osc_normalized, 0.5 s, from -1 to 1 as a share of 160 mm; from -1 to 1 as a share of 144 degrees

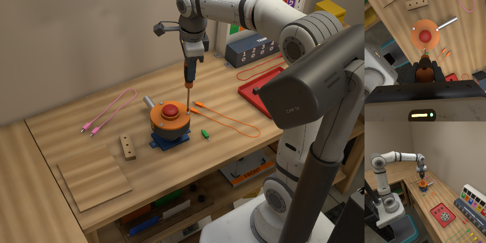R 482 28 1125, 1 0 -100, 92 -39 1, 31. Base. Camera -334 593 1920, 59 -39 -71, -53 -84 2

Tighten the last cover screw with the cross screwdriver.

[0.002, 0.006, -0.002, -0.003, 0.003, 0.431, 0.60, 0.000, 0.000, 0.000]
